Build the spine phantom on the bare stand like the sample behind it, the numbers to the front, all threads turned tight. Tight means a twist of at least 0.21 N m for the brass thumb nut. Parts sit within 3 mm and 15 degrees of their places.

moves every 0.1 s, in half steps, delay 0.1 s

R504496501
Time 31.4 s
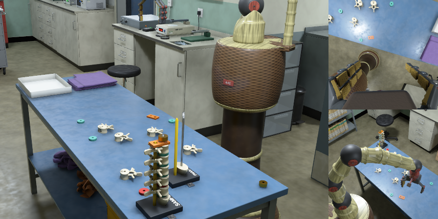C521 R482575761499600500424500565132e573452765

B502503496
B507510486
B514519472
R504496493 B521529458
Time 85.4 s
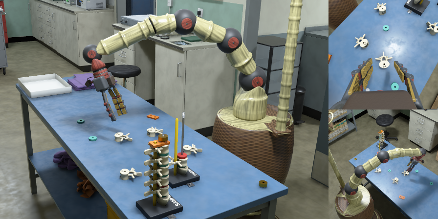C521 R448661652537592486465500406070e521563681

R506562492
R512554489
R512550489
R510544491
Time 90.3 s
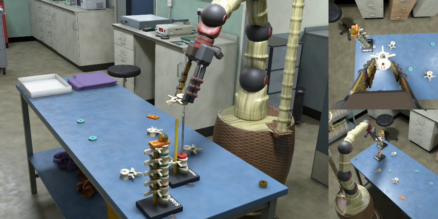C521 R518608569467592481448499586048e592524673

hold
hold
hold
R502512501
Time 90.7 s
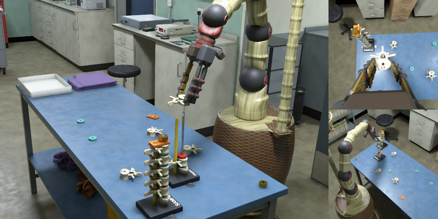C521 R519608569468593480448500586048e592524673

R500526502
R501532504
R501524504
R503516503
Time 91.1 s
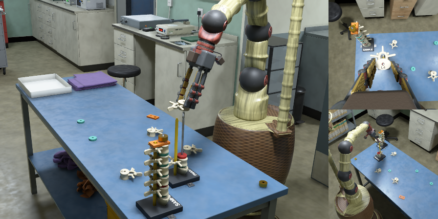C521 R518613568468593480449500586048e591525672

R503512503
R501508504
R501508504
R500504502
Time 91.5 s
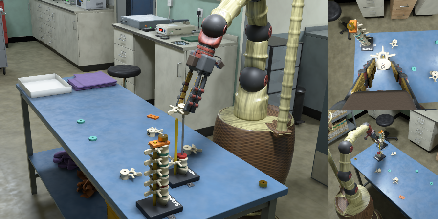C521 R518616569468593480448500586048e591525671

hold
hold
hold
R503520503
R503544503
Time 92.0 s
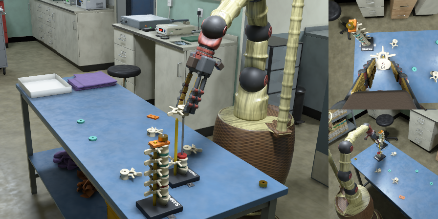C521 R518617569468593480448500586048e591525671

R501568504
R500574502
R500578502
R500578502
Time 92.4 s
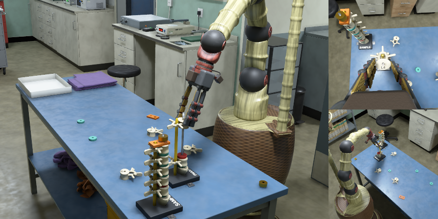C521 R518631569468593481449500586048e589527668

R500578502
R500576502
R500570502
R502562501
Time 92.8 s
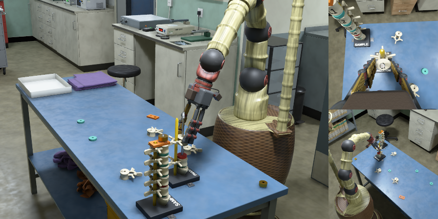C521 R518647569467592480448500586048e586531663

R502546501
R502528501
R500510502
hold
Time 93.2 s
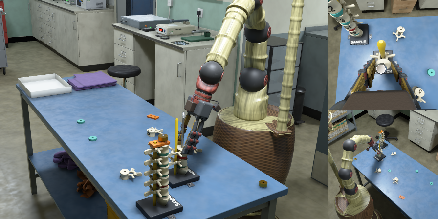C521 R518657569468593480449500586048e584534659

hold
R500496502500500500514
hold
hold
hold
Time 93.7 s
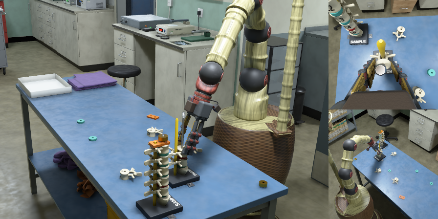C521 R518657568468593480449500586049e584534659

R503498503
hold
hold
hold
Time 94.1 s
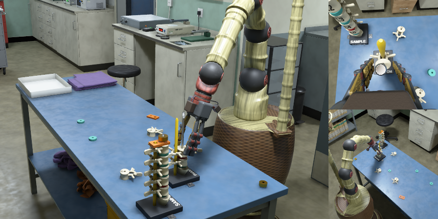C521 R518657568468593480449500586062e584534659

R520488514
R541478525
R570464541
R582450550
R575422545505500495500
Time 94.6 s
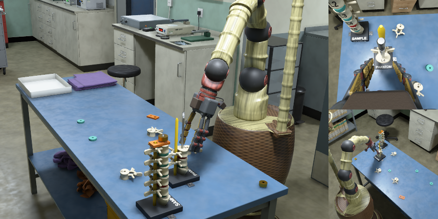C521 R525654572468592480449500586062e589531665

R553394532507500488500
R527374516512502481500
R510368506515502476500
R502370501515500476500
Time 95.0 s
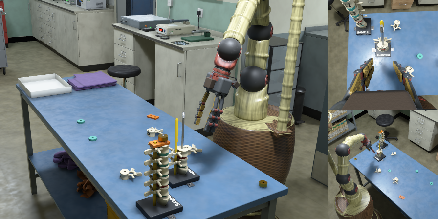C521 R537635580473595484449500586062e596525677

R502382501513500476500
R503408503510500483500
R500436502
R502468501
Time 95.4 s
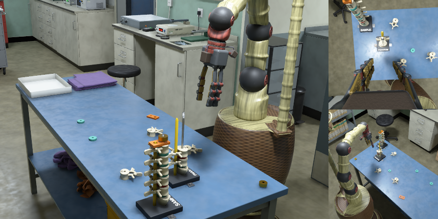C521 R537613580487599492449500586062e595523677

hold
hold
hold
R488512519500500500494
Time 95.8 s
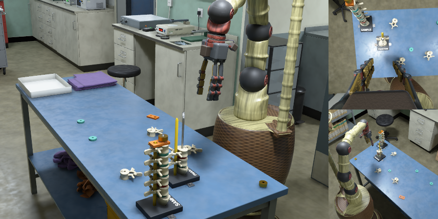C521 R537609579488599493449500586062e594523676

R476528537
R459550561
R448562574499500502500
R441578587497502505500
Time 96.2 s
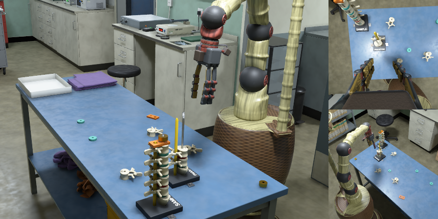C521 R531616587488599493449500586060e594523678

R440580591
R438582593499500504500
R438582591499500504500
R436582590497500505500
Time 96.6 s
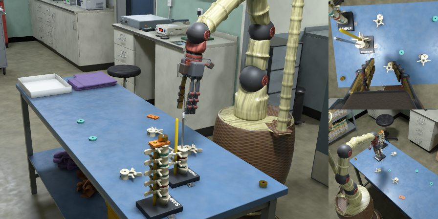C521 R518633605486599491449501586056e593524683

R438582591498502507500
R436582592
R441586587
R454596565501500504500
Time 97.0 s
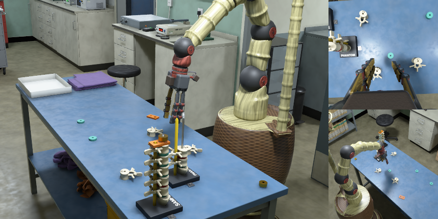C521 R505650622484598490450501586056e589526684

R473604540
R487594515
R492574500
R494558493
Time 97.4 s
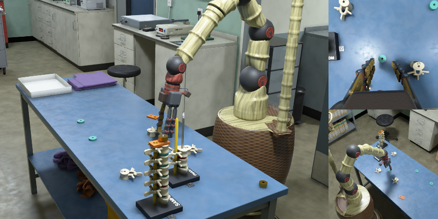C521 R500670629483598490450500586056e578531679

R492550492
R492546492498500500500
R492538492
R495522495
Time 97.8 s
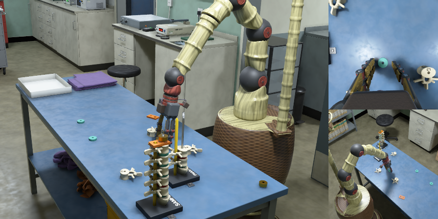C521 R498681627482598490450500586056e571535674

hold
hold
hold
hold
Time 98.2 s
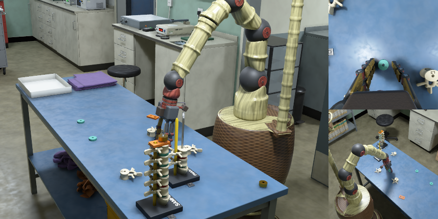C521 R497683627482598490450500586056e569537673

R500496502500500500467
hold
hold
hold
hold
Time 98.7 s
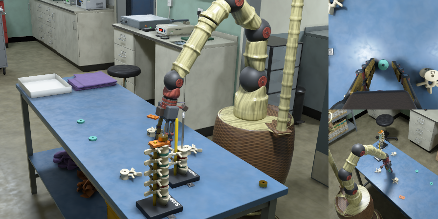C521 R497683627482598490450500586056e569537673

hold
hold
hold
hold
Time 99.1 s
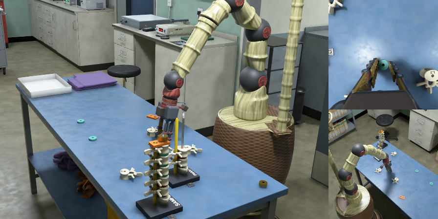C521 R497682627482598490450500586035e569537673

hold
hold
hold
R502472500
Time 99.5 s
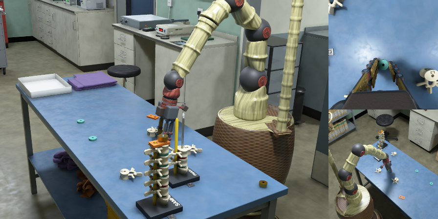C521 R497682627482598490450500586034e569537673

R503446497
R506410490
R510394481
R511378462
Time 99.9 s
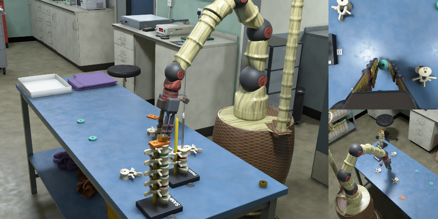C521 R498671625482598489450500586034e574533676

R518376446
R521376433
R524378430
R524378428
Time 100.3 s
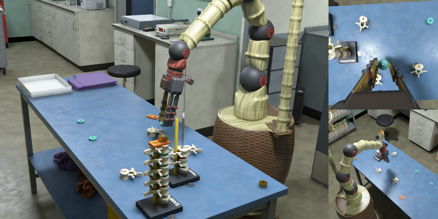C521 R502647614482598490450500586034e584527679

R526378428
R525380426
R527384423
R531398410500500500500
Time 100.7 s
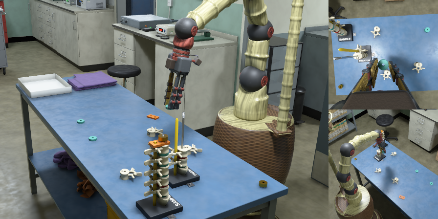C521 R507623599482598490450500586034e588524680

R534416397
R536446388
R535470392
R530490414
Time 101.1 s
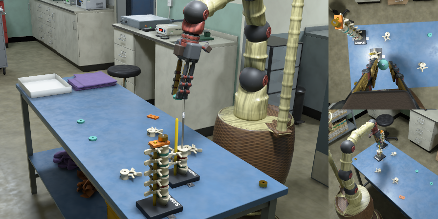C521 R514609579482598491450499586034e587524672

R521494441
R512498474
hold
hold
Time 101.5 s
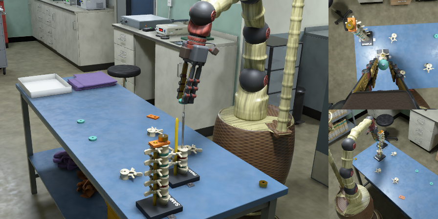C521 R517609568482598490450500586034e585527664

hold
hold
hold
R500514502
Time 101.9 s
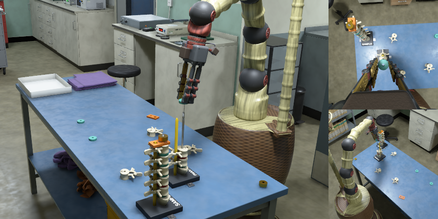C521 R517609568482598490450500586034e585527664

R500530502
R500536502
R502526501
R503518503
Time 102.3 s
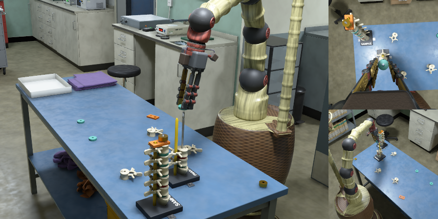C521 R517615568482598490450500586034e584527663

R503514503
R501510504
R501508504
R500504502
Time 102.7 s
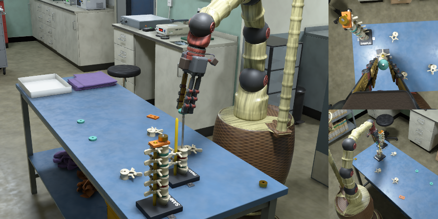C521 R517618568482598490450500586034e584528663

hold
Re499516496
hold
hold
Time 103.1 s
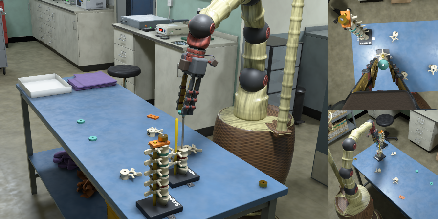C521 R517619568482598490450500586034e584528663

hold
R503522503
R503548503
R501574504
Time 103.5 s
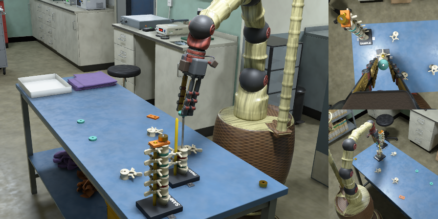C521 R517621568482598490450500586034e584529663

R500576502
R501580504
R503578503
R503576503
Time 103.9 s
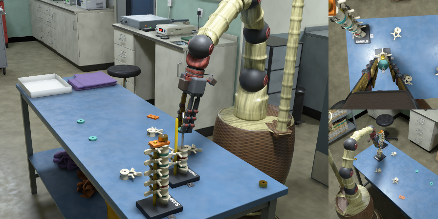C521 R517638568482598490450500586034e582532659

R502568501
R503550503
R500530502
R501510504
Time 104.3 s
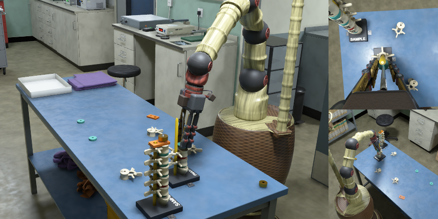C521 R517651568482598490450500586034e579535655

hold
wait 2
R502496501500500500513
hold
hold
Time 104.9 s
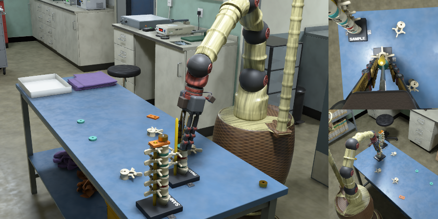C521 R517652568482598490450500586034e579536655

hold
hold
hold
hold
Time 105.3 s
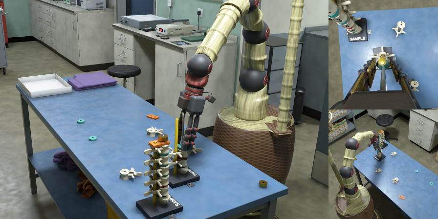C521 R517652568482598490450500586048e579536655

hold
R524488515
R549476531
R580452548
R592430556
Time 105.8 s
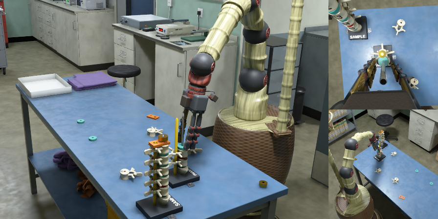C521 R521651570482598490450500586048e582534658

R572396542501500498500
R541370523504500493500e529478544
R512356507506500490500e512486522
R502364501506500490500e502488508
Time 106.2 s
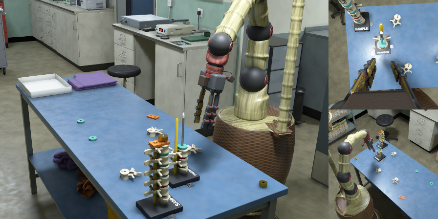C521 R535632579483598490450500586048e593527673

R500388500504500493500e498490500
R502422501
R503460503
hold
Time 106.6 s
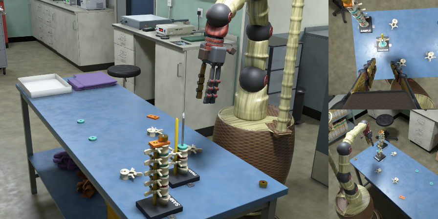C521 R536610579488599493449500586048e594524675

hold
hold
R487508524500506500519
R474520545500516500500
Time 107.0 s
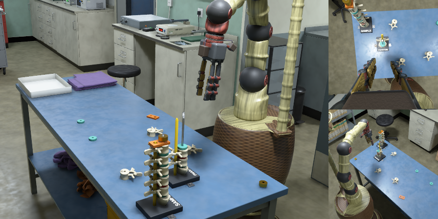C521 R536609579488599493449500586048e594524675

R461532567500538500500
R457536576499558502500
R456538575500572502500
R461534569500578502500
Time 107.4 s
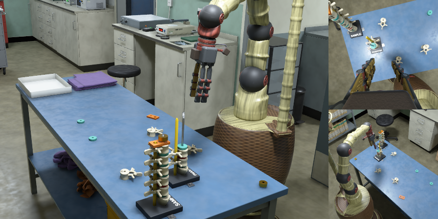C521 R529615590487599496471500596059e594524679

R462532565501580504500
R464532564501580504500
R463530567501578504500
R462530565500578502500
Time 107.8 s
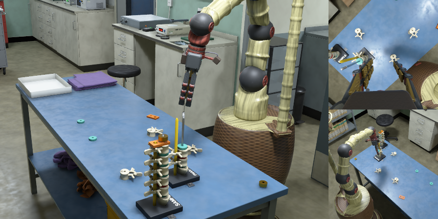C521 R520622603485599504525500597067e593525680

R462532565502578501500
R464532564502578501500
R464530564503578503500
R465530566503578503500
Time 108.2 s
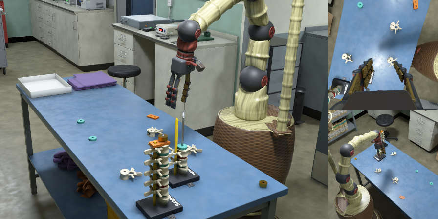C521 R512629615489599512571500570067e588526679

R465530566503578503500
R464532564502578501500
R464532562502578501500
R464532564502578501500
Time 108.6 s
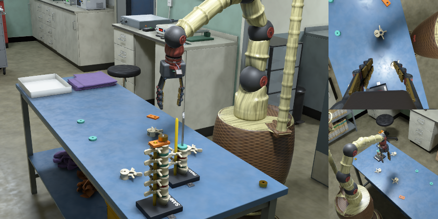C521 R505636628496598517597500523067e582528678

R464532564502578501500
R466530564502578501500
R466530564504578499500
R464532564502578500500
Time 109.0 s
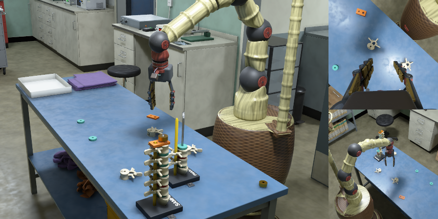C521 R497643640506598518595500468067e574531678

R461536567502578500500
R458542572502574501500
R458564572502556501500
R463588567502534501500
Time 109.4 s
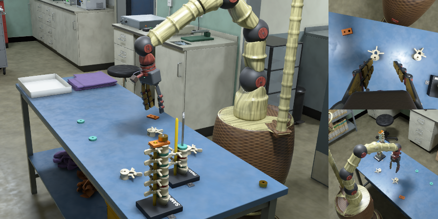C521 R489651653516598513565499424067e564534680

R477594543
R494584518500504502500
R507570502
R510560500500498502500
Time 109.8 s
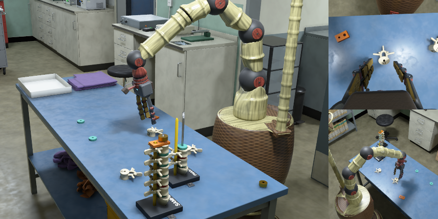C521 R483669662519598511552499414067e553541681

R508552500
R507544502
R505526503
R503508503
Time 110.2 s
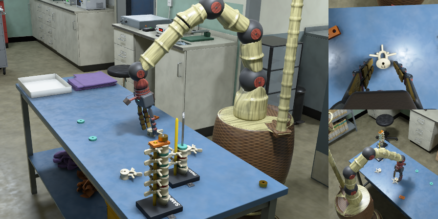C521 R485680662518598511552500415067e549545679

hold
hold
hold
R500496502500500500467
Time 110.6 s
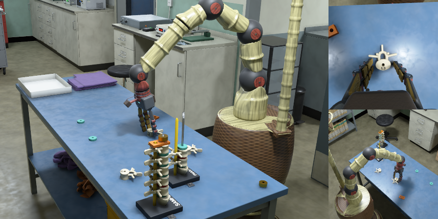C521 R485682662518598511552500415067e549546679

hold
hold
hold
hold
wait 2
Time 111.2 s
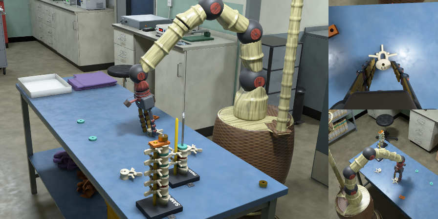C521 R485682662518598511552500415050e549546679

hold
hold
hold
hold
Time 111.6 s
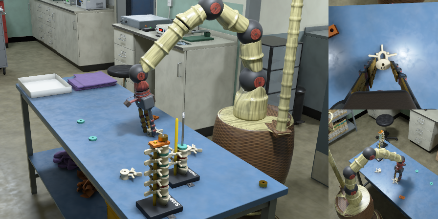C521 R485682662518598511552500415045e549546679

R502498501
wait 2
R500472502
R500440502
R500402502498496500500
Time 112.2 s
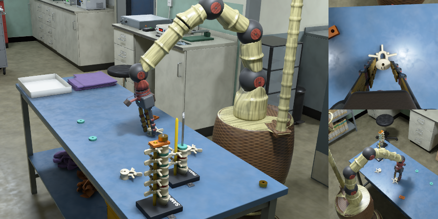C521 R485679662518598511552500415045e550545679

R504384501500488500500
R502380501500466500500
R500386500500440498500
R498396500500426498500
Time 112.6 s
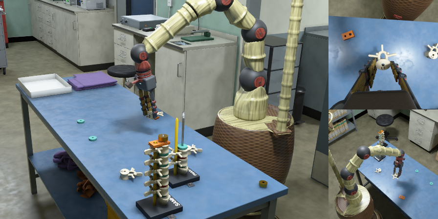C521 R485657662515598513565500424045e560537682

R500402498501422498500
R502406500502422500500
R502406501500422500500
R504408499500424498500
